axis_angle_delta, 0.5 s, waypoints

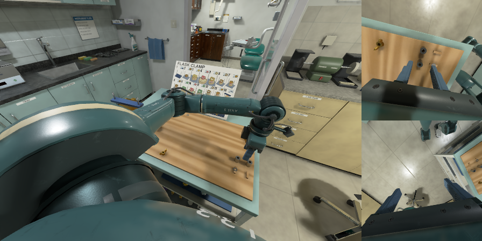R 384 -244 326, 0 0 -100, 0 100 0, 110. L 482 132 89, -1 0 -100, -91 -42 1, 46. Base. Head 50 40. Camera 83 65 516, 48 59 -65, 77 -64 0

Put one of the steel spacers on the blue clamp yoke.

right position: 0.0 0.0 0.0; rotation: 0.90 0.14 0.40 0.1
left position: 1.4 -2.8 -2.2; rotation: -0.52 -0.85 -0.07 0.4
base: 0.0 0.0 0.0
